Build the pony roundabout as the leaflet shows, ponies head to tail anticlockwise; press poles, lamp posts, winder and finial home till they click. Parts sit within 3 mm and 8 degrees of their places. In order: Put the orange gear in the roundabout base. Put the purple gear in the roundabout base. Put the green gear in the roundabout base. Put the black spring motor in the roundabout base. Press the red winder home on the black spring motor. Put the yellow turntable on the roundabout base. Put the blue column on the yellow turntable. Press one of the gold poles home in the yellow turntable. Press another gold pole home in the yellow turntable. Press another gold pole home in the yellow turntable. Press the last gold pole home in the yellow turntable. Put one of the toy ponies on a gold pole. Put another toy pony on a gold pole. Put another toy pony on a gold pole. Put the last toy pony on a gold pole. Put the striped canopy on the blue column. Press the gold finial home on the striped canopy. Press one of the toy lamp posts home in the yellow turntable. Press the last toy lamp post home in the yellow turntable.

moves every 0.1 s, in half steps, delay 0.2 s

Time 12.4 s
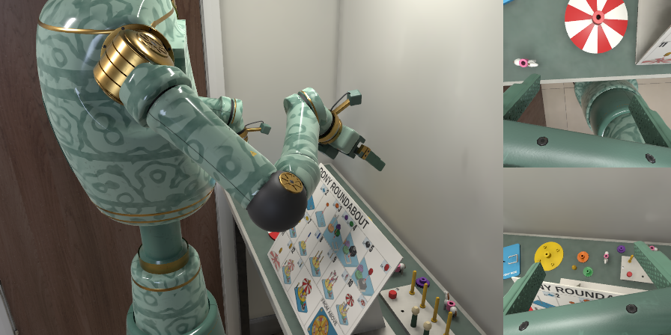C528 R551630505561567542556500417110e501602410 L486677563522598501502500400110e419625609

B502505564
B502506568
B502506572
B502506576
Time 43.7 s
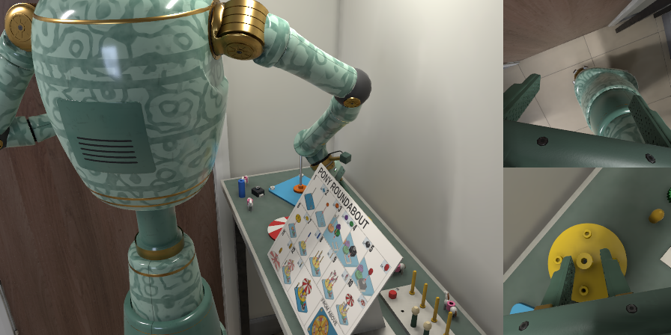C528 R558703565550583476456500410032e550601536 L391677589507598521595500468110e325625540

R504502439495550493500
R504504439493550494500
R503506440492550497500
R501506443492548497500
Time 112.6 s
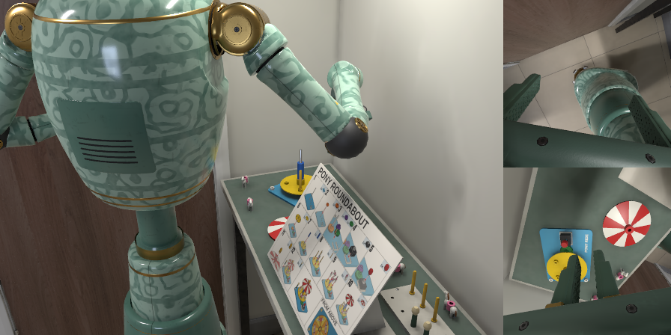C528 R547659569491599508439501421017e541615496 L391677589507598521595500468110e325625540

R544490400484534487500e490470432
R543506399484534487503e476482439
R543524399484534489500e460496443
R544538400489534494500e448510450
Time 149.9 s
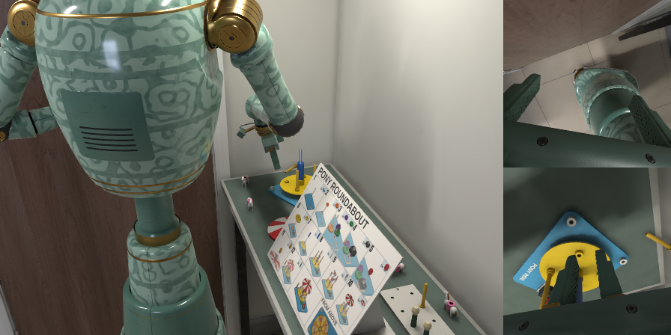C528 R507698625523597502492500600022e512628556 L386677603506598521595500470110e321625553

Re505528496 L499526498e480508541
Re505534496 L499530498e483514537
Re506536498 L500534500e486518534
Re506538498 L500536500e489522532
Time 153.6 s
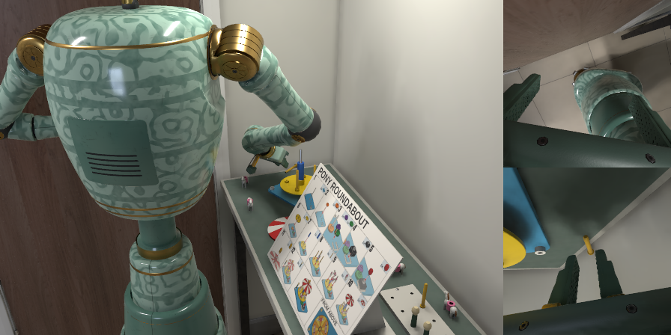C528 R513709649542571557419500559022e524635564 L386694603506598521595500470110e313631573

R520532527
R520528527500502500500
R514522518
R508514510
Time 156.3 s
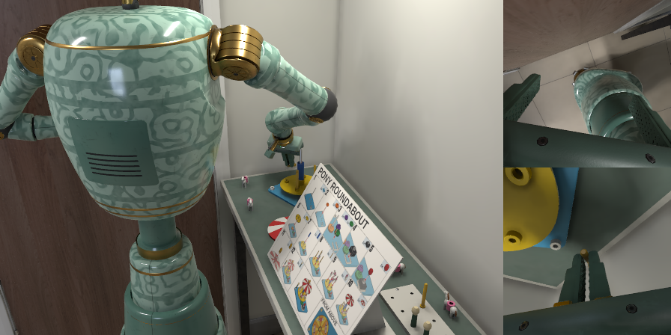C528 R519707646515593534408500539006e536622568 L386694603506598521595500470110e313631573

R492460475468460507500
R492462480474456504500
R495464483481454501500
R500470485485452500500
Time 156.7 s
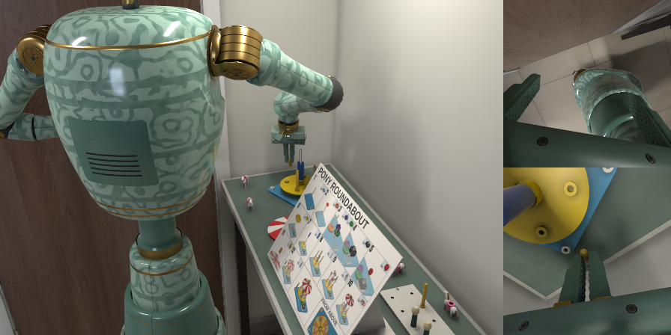C528 R518700639501599511401500514006e539616570 L386694603506598521595500470110e313631573

R502476484487452499500
R503480486488452498500
R505484487490452497500
R507486486491452495500
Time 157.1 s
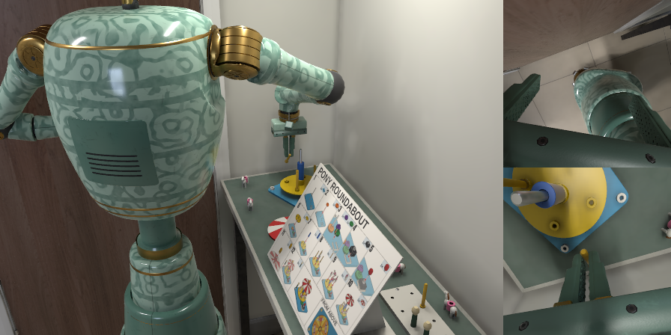C528 R517693636499600499402499478006e540612572 L386694603506598521595500470110e313631573

R510488487491452495500
R510490487491452493500
R510490487490452491500
R511492489489452489500
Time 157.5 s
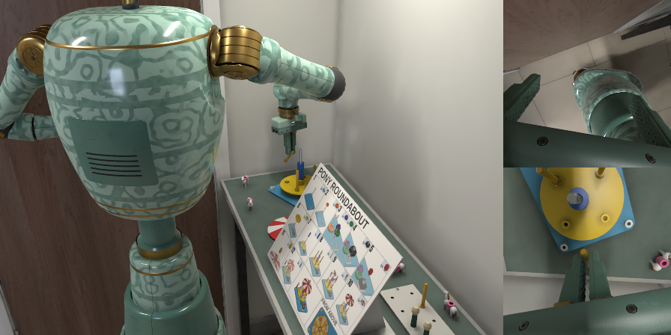C528 R519690633504600493417499444006e541611573 L386694603506598521595500470110e313631573

R513492488488454487500e497490510
R513494490489456483500e496490510
R514496492490456480500
R514496492490458476500
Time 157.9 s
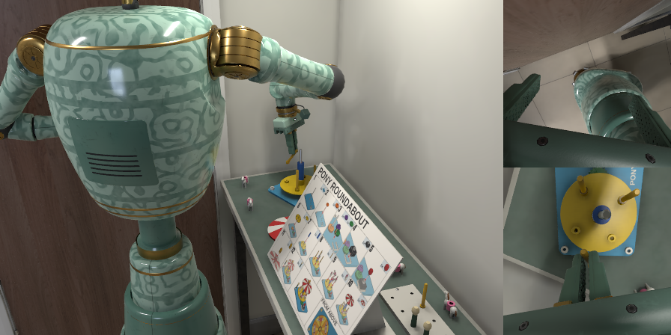C528 R521688630515598488443499418006e540609574 L386694603506598521595500470110e313631573

R515496494490460471500
R516500496493464466500
R514502498494468464500
R513504501495470461500
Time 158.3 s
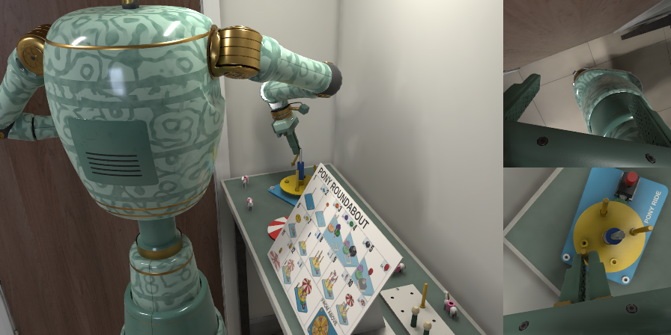C528 R525688628537592489472499404006e538609577 L386694603506598521595500470110e313631573

R512506502497474460500
R509518501498482468500
R506528500500490478500
R502524499500494489500
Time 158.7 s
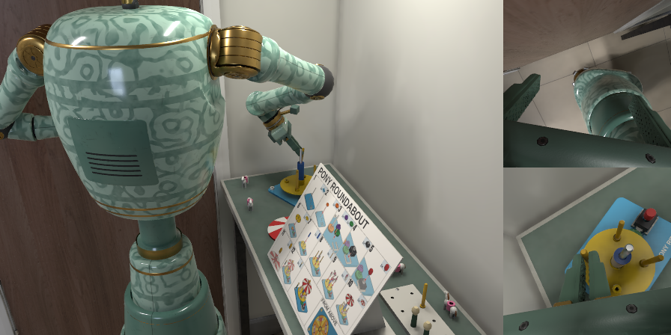C528 R528689629563578497495500400006e533612580 L386694603506598521595500470110e313631573

R500514500
R500508500
hold
hold
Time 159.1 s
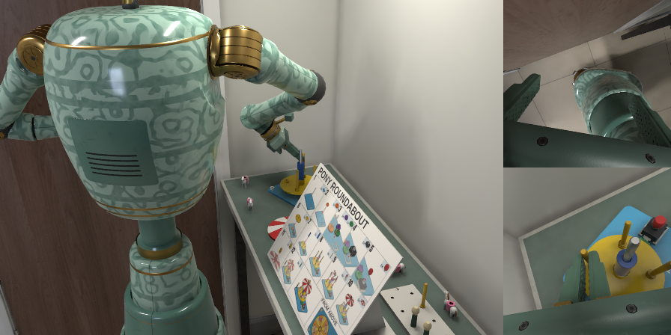C528 R528694629571571500501500400006e529616581 L386694603506598521595500470110e313631573

hold
R502500499
R502504499
R500506500
R500506500
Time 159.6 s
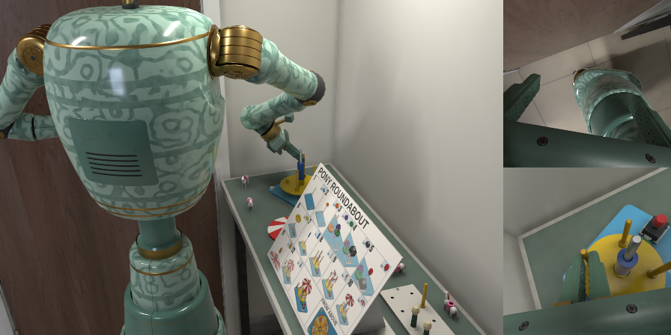C528 R528694629570571500501500400006e529616581 L386694603506598521595500470110e313631573

R500506500502502499500
R500506500
R500504500
hold
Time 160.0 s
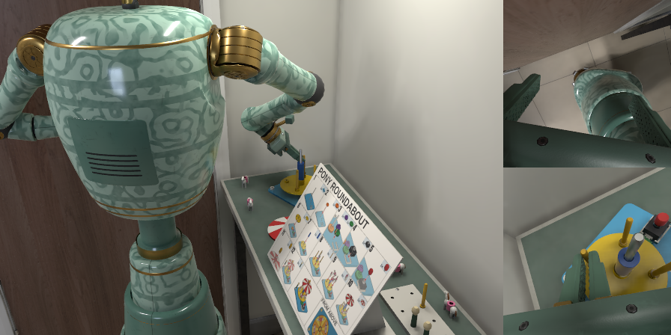C528 R529696629571571500500500400006e528617582 L386694603506598521595500470110e313631573

hold
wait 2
R500502500
R500506500498500501500
R502508499
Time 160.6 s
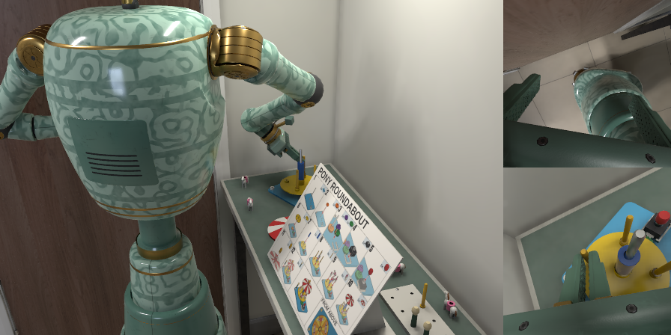C528 R529696629571571500500501400006e527617582 L386694603506598521595500470110e313631573

R504508500498500501500
R503510501496500502500
R503512501
R504516500497500503500
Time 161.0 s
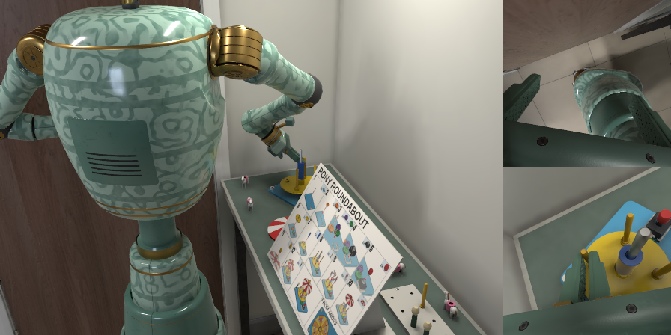C528 R529698629571571499500499400006e527618582 L386694603506598521595500470110e313631573

R504518500
R504520498 L503500501
R503520497500500504500
hold
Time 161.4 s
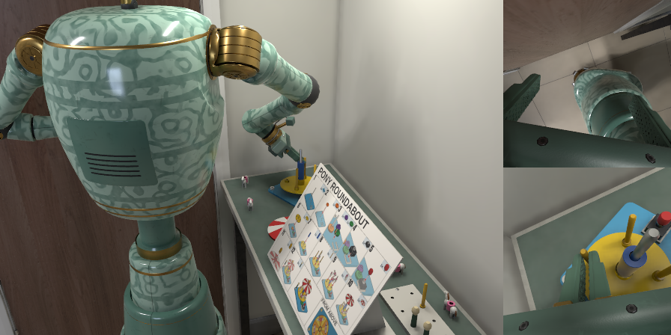C528 R530698630571571497500497400006e525618583 L386694603506598521595500470110e313631573

hold
R497512497502500504500
R488504498504500505500
R482498499506498504500
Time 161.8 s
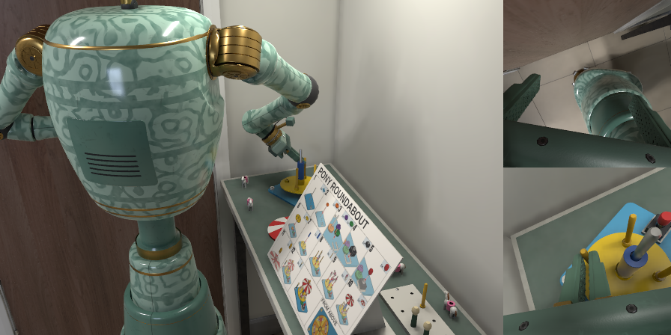C528 R530698630571570497499496400006e525618583 L386694603506598521595500470110e313631573

R482494499507500501510
R487494499504500500508
hold
hold
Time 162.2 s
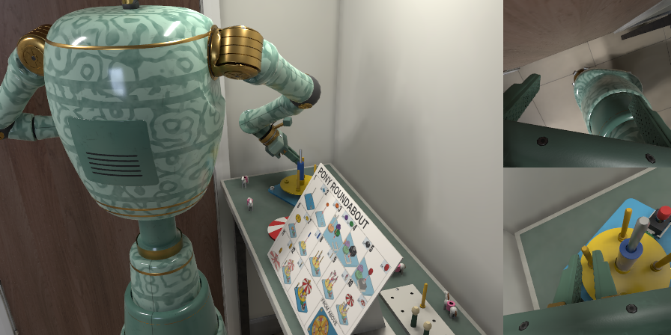C528 R527698630571571500500500400016e526618582 L386694603506598521595500470110e313631573

hold
hold
hold
R496494500
R491488499
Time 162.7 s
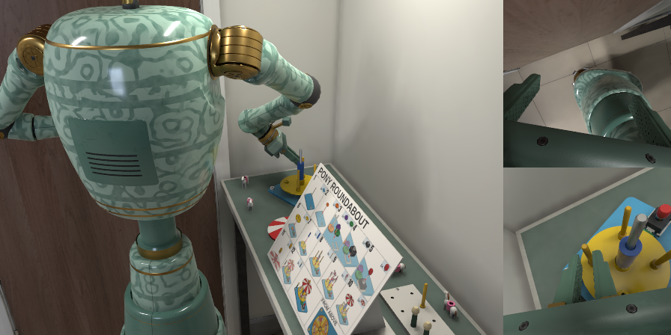C528 R526697630571571501500500400014e526618582 L386694603506598521595500470110e313631573

R480474499
R471458497
R465450482500502500500e510478509
R466454464498502501503
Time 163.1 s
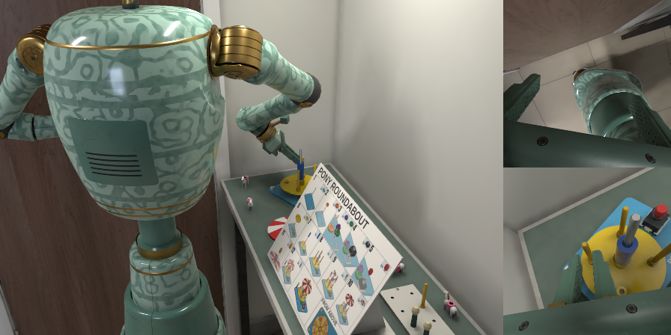C528 R524694630571571501501500400014e526617583 L386694603506598521595500470110e313631573

R484470433
R503484406500502500505
R530488399501502502500
R552486405
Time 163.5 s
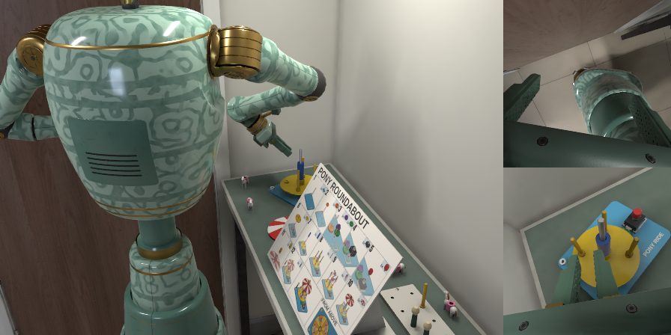C528 R517685622570571500500500400017e531613582 L386694603506598521595500470110e313631573

R570484417497502499500
R578484431
R562488451499500498500
R536492472
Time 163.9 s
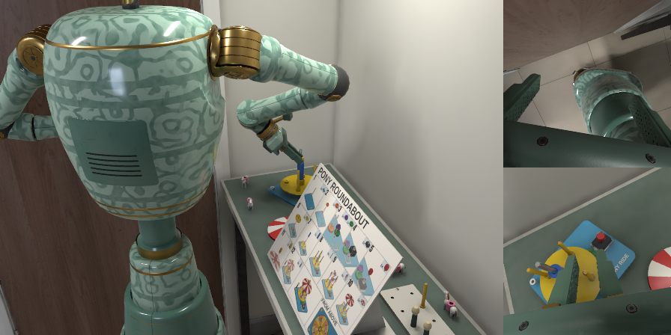C528 R527682602570572500500501400022e545608569 L386694603506598521595500470110e313631573

R517496489499500498500
hold
hold
hold
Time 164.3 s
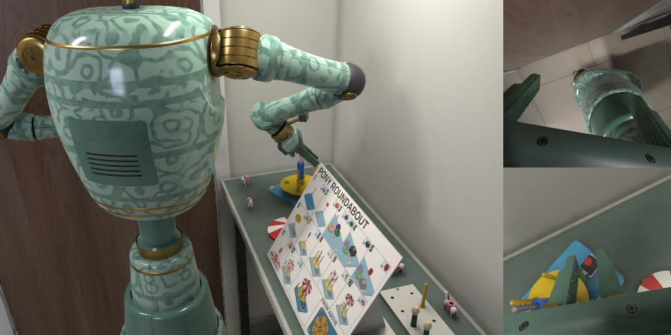C528 R536680594570571500500501400022e551605560 L386694603506598521595500470110e313631573

R499498498
R500488500e500494496 L500490500e498484512
R500472500e499484487 L500472500e498462520
R499458498e498474484 L500458500e498448520
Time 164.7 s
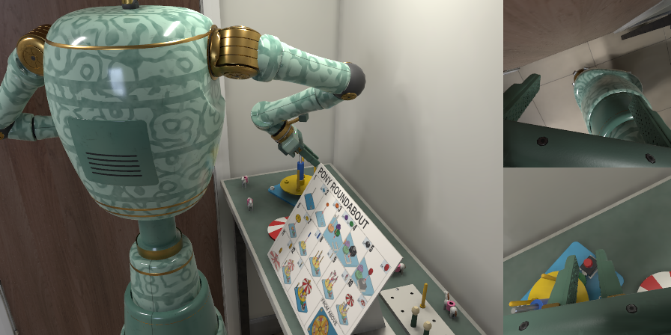C528 R537680594570571500500500400022e551605560 L386694603506598521595500470110e313631573

R499450498e498468486 L499450498e497444519
R500450500e499468487 L499450498e498446516
R500456500e499470487 L500456500e498450512
R500464500e495474489 L500464500e500454511
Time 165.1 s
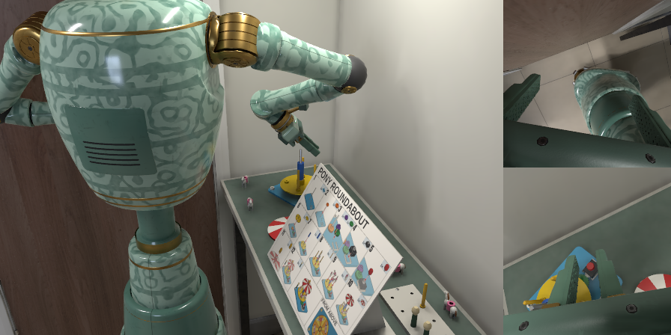C528 R537670594570571500500500400022e551599557 L386684603506598521595501470110e312621578

R500476500e494480490 L500476500e501458508
R499492498e494494492 Le503476507
R499500498e498504494
hold
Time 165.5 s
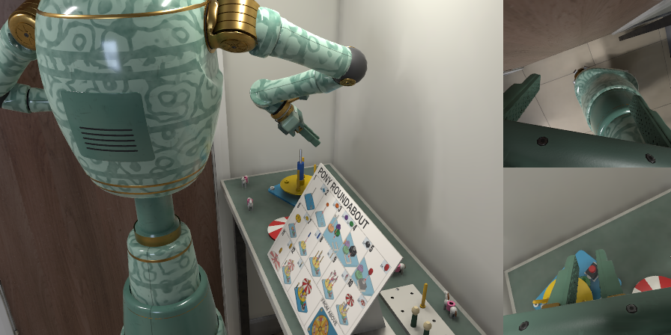C528 R537663594570571500500500400022e550594554 L386677603506598521595501470110e312611580

hold
L499498498
B498499500
B491495500
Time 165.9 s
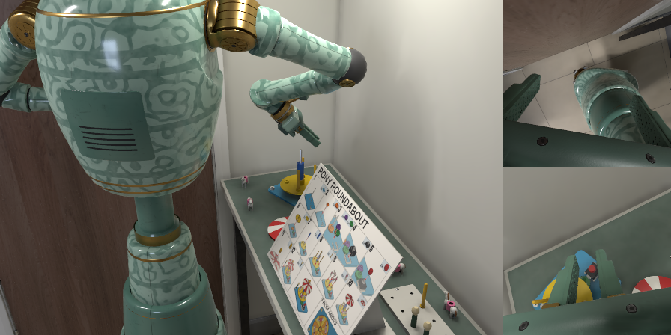C528 R537663594570571500500500400022e550594553 L386677603506598521595500470110e312610580

B480490500
R502498495500500500500 B472486499
R503498490 B471484499
B476487500
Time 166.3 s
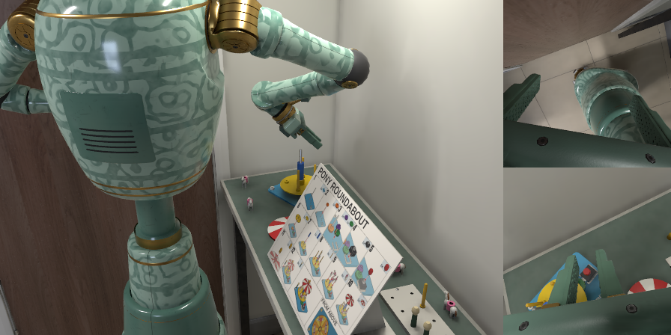C528 R538663589570571500500500400022e551594549 L387678597506598521595500470110e313610576

B486493500
hold
hold
hold
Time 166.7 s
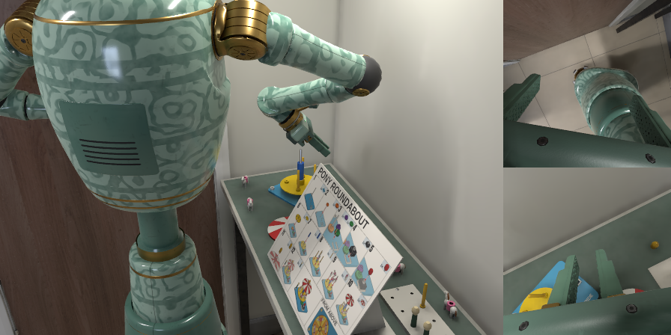C528 R542663578570571500500500400022e555594538 L391677586506597521595501470110e317610565

hold
hold
hold
hold
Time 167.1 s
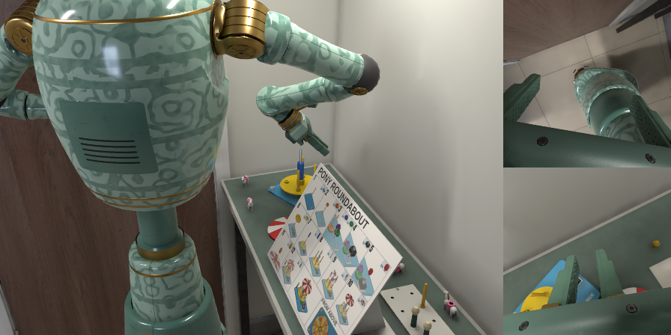C528 R541663579570571500500500400022e554594538 L391677587506598521595500470110e317610565

hold
Re496522480
Re490542461
Re484550455
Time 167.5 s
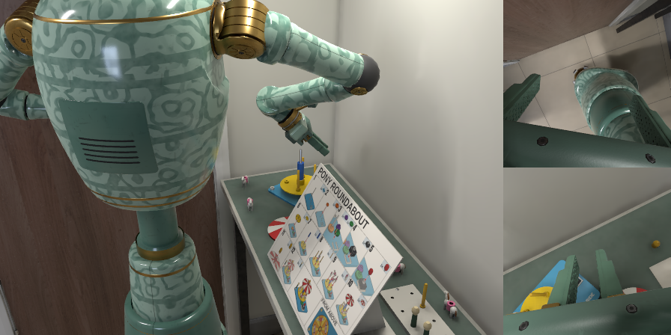C528 R541663579570571500500500400022e554594538 L391677588506598521595500470110e317610565

Re479552455
R500500500e473554455
Re467554455
Re462554455
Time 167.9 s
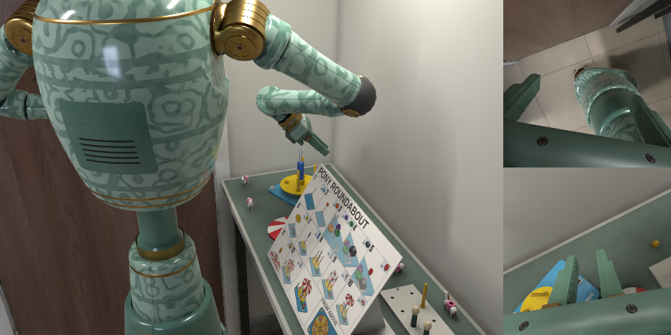C528 R541663579570571499499500400022e551604529 L391677587506598521595500470110e317610565

Re457554457
Re449552460
Re446550464
Re443546467
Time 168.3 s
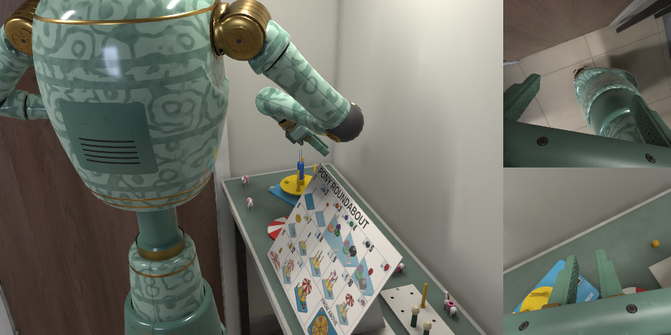C528 R541663579570571499499500400022e543616519 L391677587506598521595500470110e317610565

Re441542472
Re441536477
Re438534480
Re437530483
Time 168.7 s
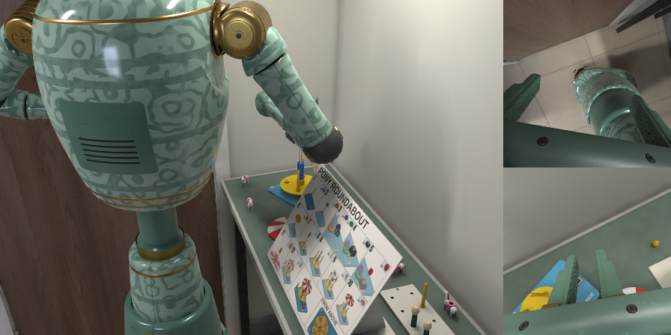C528 R541663579570571499499500400022e530626512 L391677587506598521595500470110e317610565

Re454520489
hold
R500500500
hold
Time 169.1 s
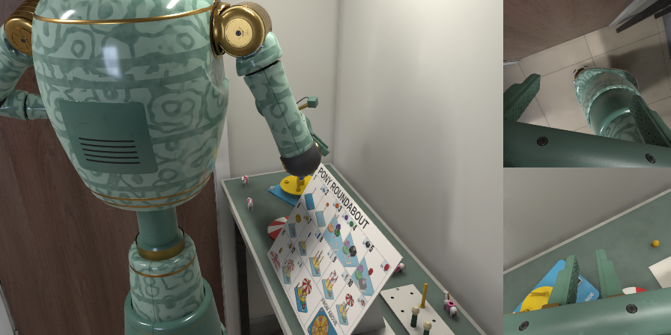C528 R541663579570571499499500400022e518632509 L390677587506598521595500470110e317610565

hold
R509498490501504502500
R523498477499512503500
R545498458500524504500
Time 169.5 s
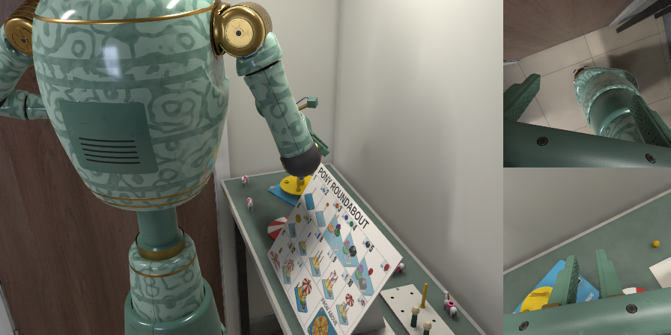C528 R542663578570571499499500400022e518633508 L391677587506598521595500470110e317610565

R564500439501534508500
R572504427503538512500
R572510423503538512500
R569520420503536514500
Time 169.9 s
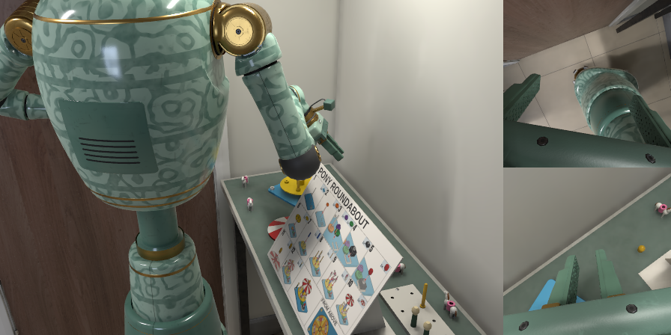C528 R553663568565575486479500402022e517632505 L391677587506598521595500470110e317610565

R563530418506534515500
R558540416509530516500e527476446
R551548414509528518500
R546552412512524519500
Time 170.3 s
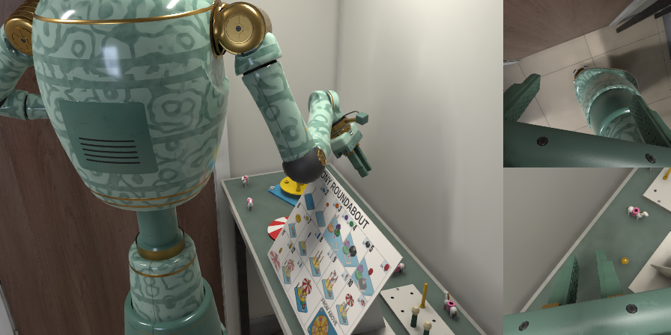C528 R567669550551582474454500411022e519630497 L391677587506598521595500469110e317610565

R540556412515522520500
R535556412515522522500
R528556411517520521500
R520550407519518520500
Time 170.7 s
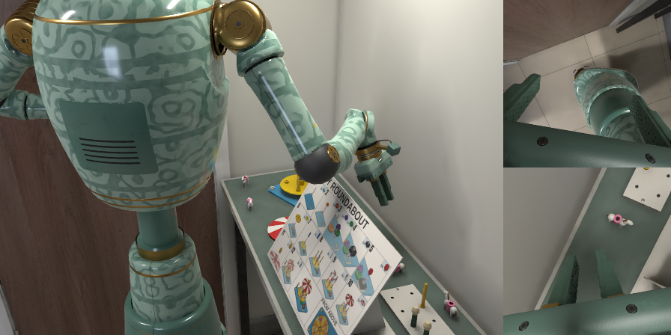C528 R577681530532591474438500422022e524623483 L391677587506598521595500470110e317610565

R512544404522516521500
R507534402524516522500e482478456
R506522398524518522500e481480460
R508510397524518521500e487478464
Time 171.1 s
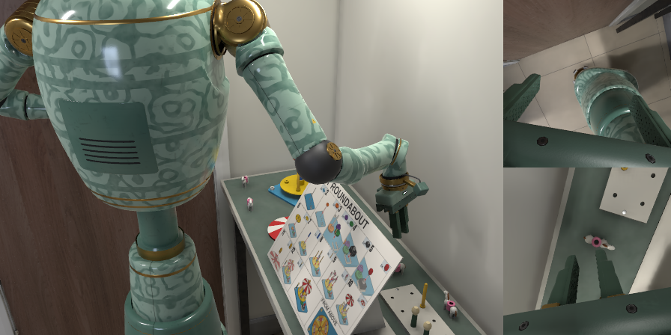C528 R581692509514598485428500431022e523617472 L391677587506598521595500470110e317610565

R512498398522518517500
R519490399521518513500
R524486406518518512500
R521488431513514510500
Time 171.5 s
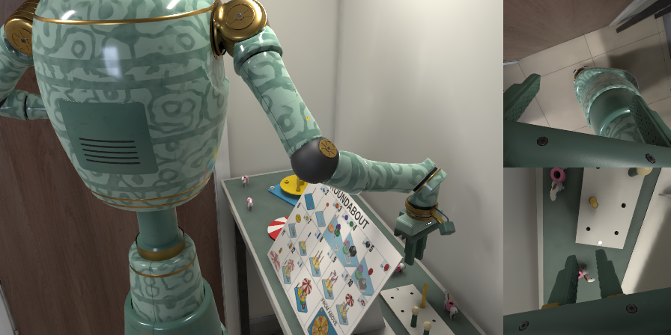C528 R583694487498600503419500442022e521612464 L391677587506598521595500470110e317610565

R514492460507510506500
R507496484
hold
hold
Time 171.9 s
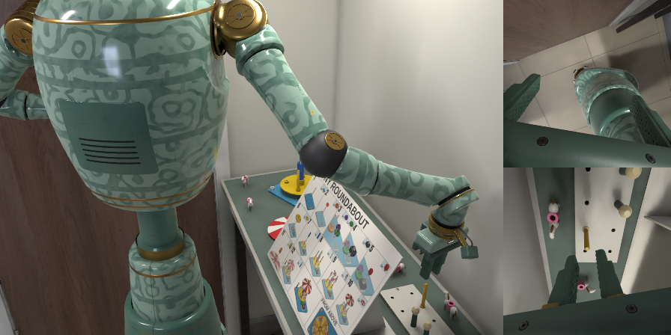C528 R587692473493599512413500450022e525608463 L391677587506598521595500470110e317610565

R498508501
R499518503
R498532505
R498542505500500500494
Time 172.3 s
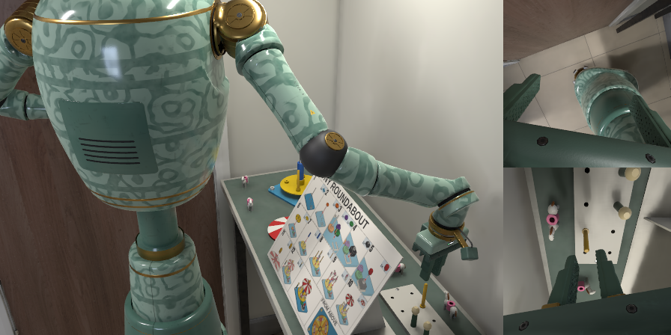C528 R587693473493599512413500450022e525609464 L391677587506598521595500470110e317610565

R498542505
R497536503
R496524502
R499510503
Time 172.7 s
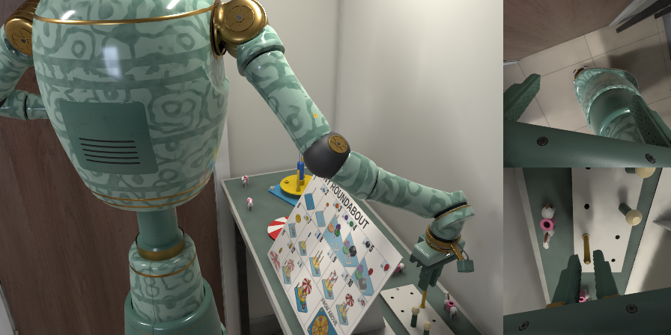C528 R587702475493599512413500450016e527612469 L391677587506598521595500469110e317610565

R500502500
hold
hold
R500500500499500498483
hold
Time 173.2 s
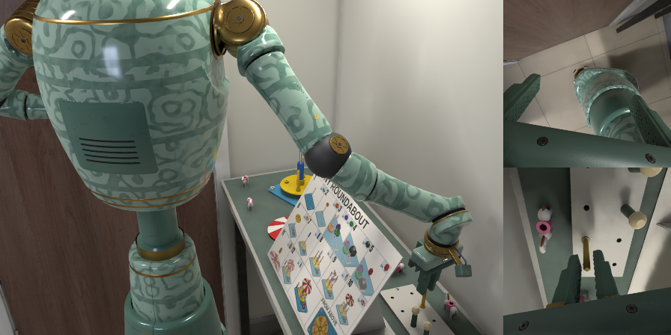C528 R587704475493599512413500450016e528613471 L391677587506598521595500470110e317610565

hold
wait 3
R500494500
R500488500
R499472503
